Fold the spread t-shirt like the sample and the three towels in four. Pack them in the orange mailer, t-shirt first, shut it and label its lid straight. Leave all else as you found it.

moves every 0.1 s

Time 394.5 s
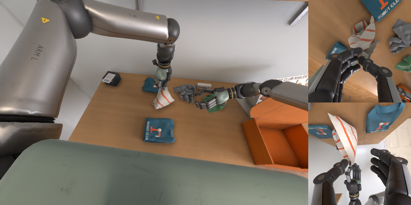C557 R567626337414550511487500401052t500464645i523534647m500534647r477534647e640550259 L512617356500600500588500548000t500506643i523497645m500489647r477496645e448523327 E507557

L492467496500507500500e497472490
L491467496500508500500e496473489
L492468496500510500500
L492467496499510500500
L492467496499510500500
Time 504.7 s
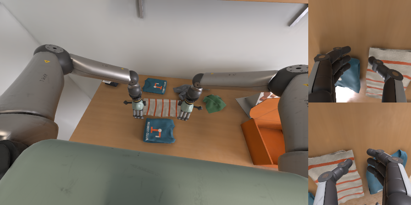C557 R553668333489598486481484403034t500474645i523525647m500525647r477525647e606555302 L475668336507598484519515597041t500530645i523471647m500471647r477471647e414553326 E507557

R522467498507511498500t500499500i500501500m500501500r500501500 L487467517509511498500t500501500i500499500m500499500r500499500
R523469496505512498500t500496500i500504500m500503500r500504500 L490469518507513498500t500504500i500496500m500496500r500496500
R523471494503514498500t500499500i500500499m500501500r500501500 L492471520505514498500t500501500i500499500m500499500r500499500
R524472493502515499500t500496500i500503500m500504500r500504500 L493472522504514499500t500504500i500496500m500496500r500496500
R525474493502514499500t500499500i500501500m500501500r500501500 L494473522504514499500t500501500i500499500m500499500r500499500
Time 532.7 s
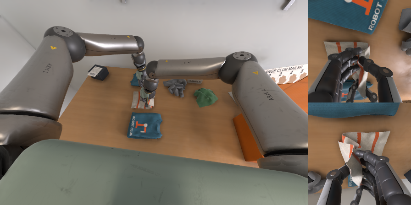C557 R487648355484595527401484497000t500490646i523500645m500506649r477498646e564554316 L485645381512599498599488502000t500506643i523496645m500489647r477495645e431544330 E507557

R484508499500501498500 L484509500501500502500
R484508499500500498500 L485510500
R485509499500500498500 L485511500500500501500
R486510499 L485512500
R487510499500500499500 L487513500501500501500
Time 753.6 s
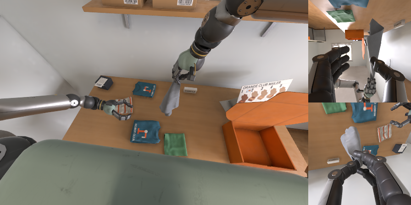C557 R529583338478596519403477508000t500496644i523495644m500510650r477495644e609510290 L463640324595531491513490599047t500533645i523469646m500468647r477468647e364562278 E507557

hold
hold
hold
hold
hold
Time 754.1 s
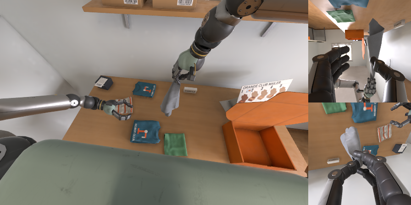C557 R529583338478596519403477508000t500496644i523495644m500509650r477495644e609510290 L463640324595531491513490599047t500533645i523469646m500468647r477468647e364562278 E507557

hold
hold
hold
hold
hold
hold
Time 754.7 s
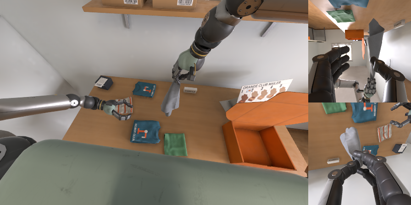C557 R529583338478596519403477508000t500496643i523495644m500509650r477495644e609510290 L463640324595531491513490599047t500533645i523469646m500468647r477468647e364562278 E507557

hold
hold
hold
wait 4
R501500499501497500500 L501499500
R501500499502494499500 L501498500
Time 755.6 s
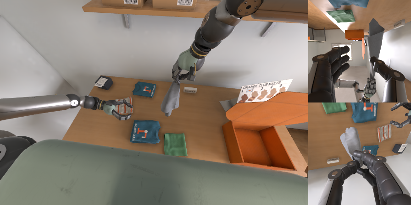C557 R529583339478596520403477506000t500496643i523495644m500510650r477495644e609510290 L463640324595531491513490599047t500533645i523469646m500468647r477468647e364562278 E507557

R501499499504491497500 L502498501
R501499499505489496500 L502498501
R501499499505487496500 L502498502
R501499499505485496500 L502498502500500499500
R501500500505484496500 L502497502
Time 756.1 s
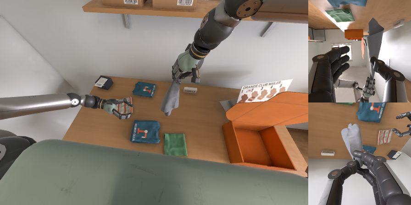C557 R529583339480595523403484483000t500496643i523495644m500510650r477495644e608509289 L463640326595530491513490599047t500533645i523469646m500468647r477468647e364562279 E507557

R502500500505484496500 L502497502
R502500499505485496500 L502498502
R501500499506485495500 L502498502
R501499499506485495500e498495498 L502498502
R501499500505484496500 L502498502
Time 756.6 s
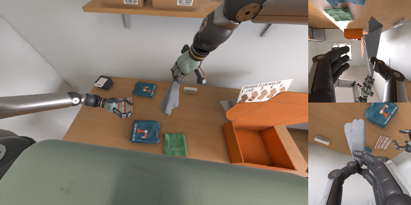C557 R529584340481594527411496454000t500496643i523495644m500510650r477495644e608507288 L464639328595530491513490599047t500533645i523469646m500468647r477468647e364562280 E507557

R501499500505484496500 L502498501
R502500500506485496500 L502498502
R502500499506485496500 L502498502
R501500499505485496500 L502497502500500499500
R501499500505485495500 L502497502
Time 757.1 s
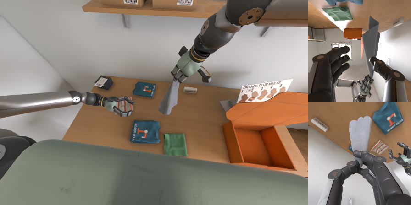C557 R529584340480593531429508430000t500496643i523495644m500510650r477495644e609507287 L464638329595529491513490599047t500533645i523469646m500468647r477468647e365562281 E507557

R501499500506485495500 L502498502
R501500500506485495500e499496498 L502498502
R501500500505485494500 L502498502499500500500
R502499499506486493500 L503498502
R501500500506486493500 L503498502499500500500
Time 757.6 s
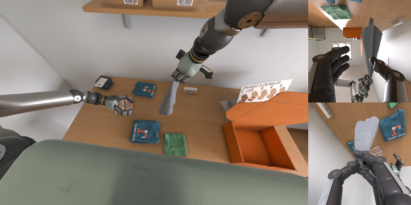C557 R529584341482592535453523415000t500496643i523495644m500510650r477495644e608505287 L465637331595529490513491599047t500533645i523469646m500468647r477468647e366563282 E507557

R501500500506486493500 L502498502
R501500500506486493500 L502498502499500499500
R501500500506486493500 L503498502
R501500500506486493500 L503498501499500500500
R502499500506486492500 L503497501499499500500
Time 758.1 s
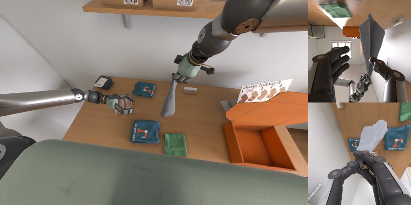C557 R529584342484590541481538409000t500496643i523495644m500510650r477495644e607504287 L466637333596528490513492599047t500533645i523469646m500468647r477468647e366563283 E507557

R502499500506486492500 L503497502
R501499500506486493500 L502498502499500500500
R501500500505486493500e499497498 L502498502499500499500
R501500500505486493500 L503498502499500499500
R502500500506486493500 L503498502499500500500
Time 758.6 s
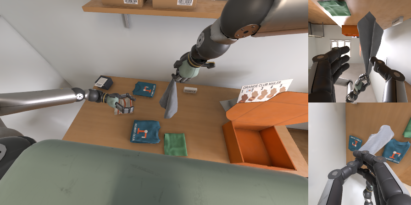C557 R529584343485588546512548413000t500496643i523495644m500510650r477495644e606502286 L467636334596526490512494599047t500533645i523469646m500468647r477468647e367564284 E507557

R502500500506486493500 L503497502499500500500
R502500500506486493500 L503498502499500500500
R501500500506486493500 L503498502499500500500
R501500501506486492500 L503498501499500500500
R501500501506487491500 L503497501499500500500
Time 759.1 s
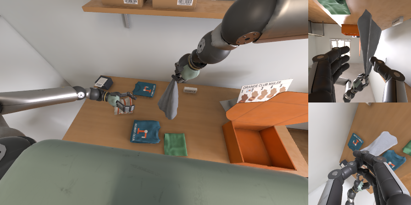C557 R529584344484585551538553424000t500496643i523495644m500510650r477495644e607502285 L468635336596526489512496599047t500533645i523469646m500468647r477468647e368564286 E507557

R501499500505487490500e494494501 L502497501499500500500
R501499500505487490500 L502498502499500499500
R501500500506488490500 L503498502499500499500
R502501500506488490500 L503498501499499500500
R502500500506487490500 L503497502499499500500
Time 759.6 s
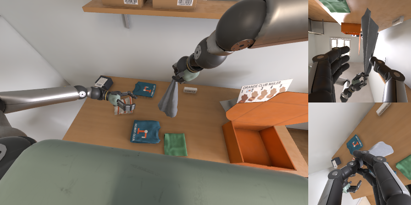C557 R529585346487582556564550442000t500496643i523495644m500510650r477495644e604500286 L469635338596525489512498599047t500533645i523469646m500468647r477468647e369565287 E507557

R501499500506488490500 L503497502499500500500
R501499500506488490500 L503498501499500500500
R501499501505488491500 L503498501499500500500
R501500501505487490500 L503498502498500500500
R502500500506487490500e498498499 L503497502
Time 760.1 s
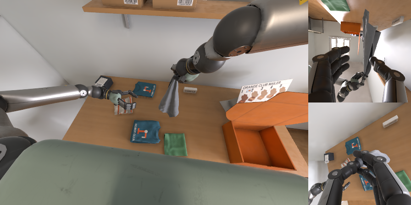C557 R530585347489578562584541464000t500496643i523495644m500510650r477495644e603499286 L470634339596525489511501599047t500533645i523469646m500468647r477468647e369565288 E507557

R502500500506488491500 L503497501499500500500
R501499500505489491500 L502497501
R501500500504490492500 L502498501499500500500
R501500500504492494500
R502500499503495496500 L502499500
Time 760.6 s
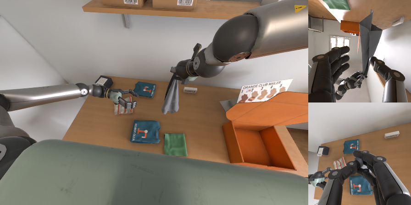C557 R530585348488574567595527487000t500496643i523495644m500510650r477495644e603499286 L471633341596524488511503599047t500533645i523469646m500468647r477468647e370565289 E507557

R501499498501497498500
hold
hold
R501499499
hold
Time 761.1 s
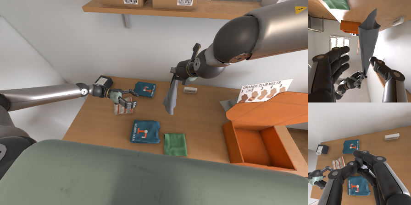C557 R530585348487573567596525491000t500496643i523495644m500510650r477495644e603499286 L471633341596524488511503599047t500533645i523469646m500468647r477468647e370565289 E507557

hold
hold
hold
hold
hold
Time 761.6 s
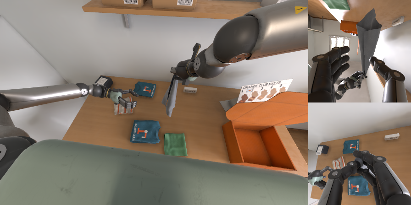C557 R530585348487573567596525491000t500496643i523495644m500510650r477495644e603499286 L471633341596524488511503599047t500533645i523469646m500468647r477468647e370565289 E507557

hold
hold
hold
hold
hold
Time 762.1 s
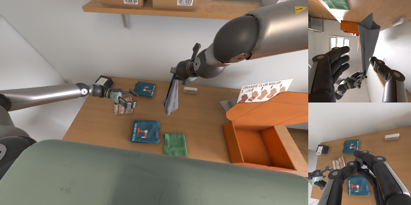C557 R530585348487573567596525491000t500496643i523495644m500510650r477495644e603499286 L471633341596524488511503599047t500533645i523469646m500468647r477468647e370565289 E507557

hold
hold
hold
hold
hold
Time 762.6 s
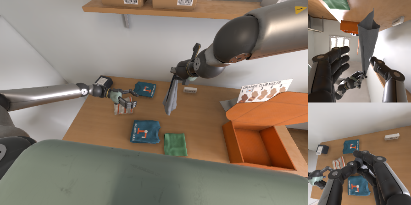C557 R530585348487573567596525491000t500496643i523495644m500510650r477495644e603499286 L471633341596524488511503599047t500533645i523469646m500468647r477468647e370565289 E507557

hold
hold
hold
hold
hold
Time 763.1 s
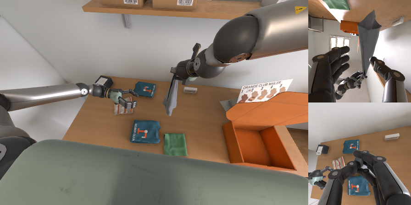C557 R530585348487573567596525491000t500496643i523495644m500510650r477495644e603499286 L471633341596524488511503599047t500533645i523469646m500468647r477468647e370565289 E507557

hold
hold
hold
hold
hold
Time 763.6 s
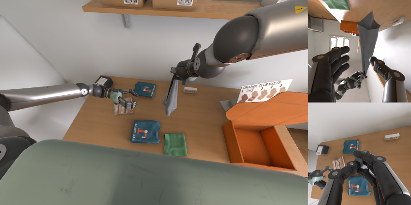C557 R530585348487573567596525491000t500496643i523495644m500510650r477495644e603499286 L471633341596524488511503599047t500533645i523469646m500468647r477468647e370565289 E507557

hold
hold
hold
hold
hold
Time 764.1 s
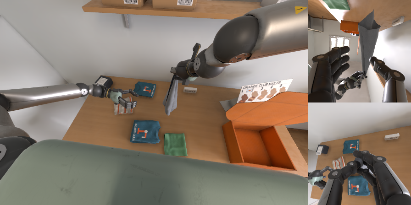C557 R530585348487573567596525491000t500496643i523495644m500510650r477495644e603499286 L471633341596524488511503599047t500533645i523469646m500468647r477468647e370565289 E507557

hold
hold
hold
hold
hold
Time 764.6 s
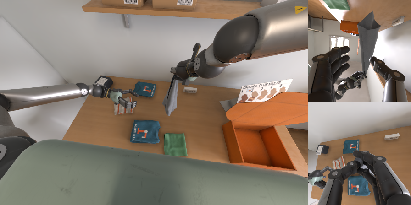C557 R530585348487573567596525491000t500496643i523495644m500510650r477495644e603499286 L471633341596524488511503599047t500533645i523469646m500468647r477468647e370565289 E507557

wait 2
L502498498500499500500
L506496498501498500500
L511493497502496500500
L516489495503494500500
L519486494504492500500
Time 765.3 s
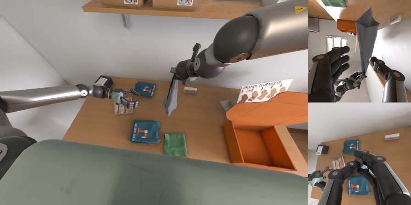C557 R530585348487573567596525491000t500496643i523495644m500510650r477495644e603499286 L475630340597524494506501600047t500533645i523469646m500468647r477468647e369565287 E507557

L522483494504491500500
L525482494504490500500
L526482494505490500500
L525482494505490500500
L525482494505489500500
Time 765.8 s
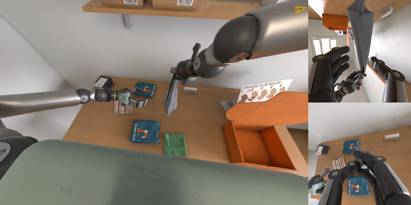C557 R530585348487573567596525491000t500496643i523495644m500510650r477495644e603499286 L488621338596524514488492599047t500533645i523469646m500468647r477468647e366565283 E507557

L526483493505489500500e502501504
L526482493505490500500
L526482494505490500500t500499500m500501500
L526482494505490500500r500501500
L526483494505490500500
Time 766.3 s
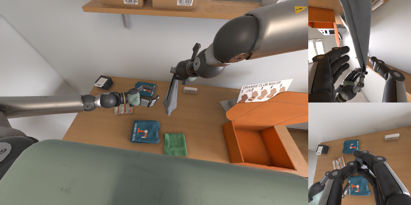C557 R530585348487573567596525491000t500496643i523495644m500510650r477495644e603499286 L501611336591522534469484594046t500533645i523469646m500469647r477468647e369567286 E507557

L527483493505490500500
L526482493504490500500
L524483494504490500500
L521486495504491500500
L517490496504493500500
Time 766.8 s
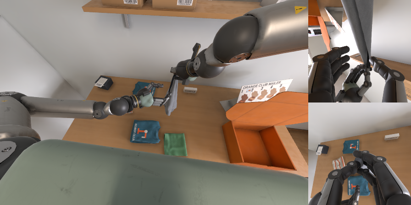C557 R530585348487573567596525491000t500496643i523495644m500510650r477495644e603499286 L514603334583519552452476585046t500532645i523469646m500469647r477469647e378577295 E507557

L512492496503495500500
L506495497
hold
hold
hold
hold
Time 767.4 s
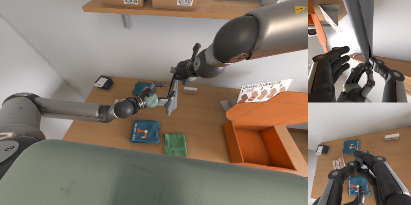C557 R530585348487573567596525491000t500496643i523495644m500510650r477495644e603499286 L517601333581517556449474582046t500532645i523469646m500469647r477469647e382581298 E507557

L502500500
L504500500e504498506
L506500500
L507501501
L507501502
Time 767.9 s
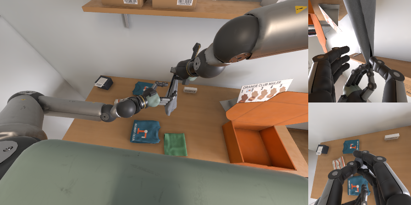C557 R530585348487573567596525491000t500496643i523495644m500510650r477495644e603499286 L520601334581517556449474582046t500532645i523469646m500469647r477469647e384581300 E507557

L508501502
L508501503
L508501503
L507501503
L507501504
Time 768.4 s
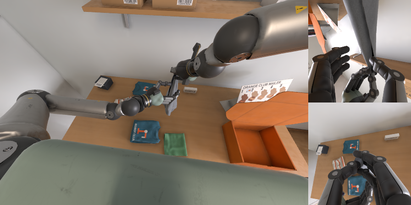C557 R530585348487573567596525491000t500496643i523495644m500510650r477495644e603499286 L524602337581517556449474582046t500532645i523469646m500469647r477469647e388583303 E507557

L507501505
L507501504
L507501504
L507500504
L507500505
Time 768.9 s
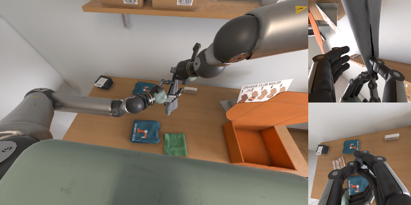C557 R530585348487573567596525491000t500496643i523495644m500510650r477495644e603499286 L528603340581517556449474582046t500532645i523469646m500469647r477469647e391584305 E507557

L507501505
L507501503499502500500
L506501501499505499500
L504501499498510499500
L502502496497514498500i500501500m500501500r500501500
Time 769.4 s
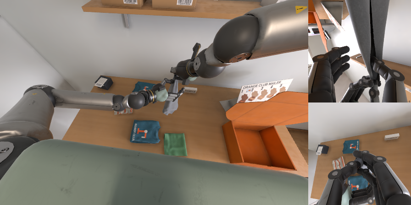C557 R530585348487573567596525491000t500496643i523495644m500510650r477495644e602499286 L531604341587517547458477588046t500532645i523469646m500469647r477469647e392581307 E507557

L499503495496513498500
L498504495496511499500t500499500e494486501
L498504495497510499500i500501500
L498504494497508499500i500501500m500501500r500501500
L497505494498507500500
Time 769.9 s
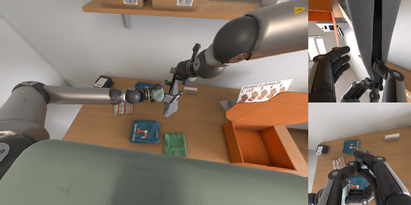C557 R530585348487573567596525491000t500496643i523495644m500510650r477495644e603499286 L530607338594517529474484595044t500532645i523470646m500470647r477470647e388576307 E507557

L497505494498506500500
L497504495498505499500
L498503496499503499500
L499501498499502500500
hold
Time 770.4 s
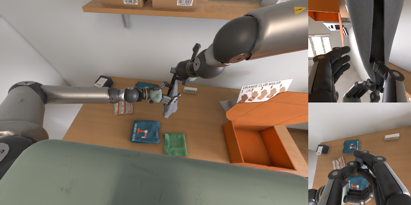C557 R530585348487573567596525491000t500496643i523495644m500510650r477495644e603499286 L529609337596517521481487597043t500532645i523470646m500471647r477470647e387575306 E507557

hold
hold
hold
hold
hold
